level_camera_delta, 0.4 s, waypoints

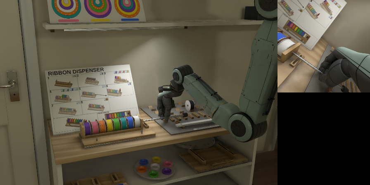R 126 491 1277, 2 100 1, -35 0 94, 3, tips 19 45 148, 31 67 150, 9 67 150, -13 51 68. Base. Camera 542, 0 28 96, 100 0 0

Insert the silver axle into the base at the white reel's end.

R456500482501500499497t502513496i499494498m499494497r500500500 B500500500
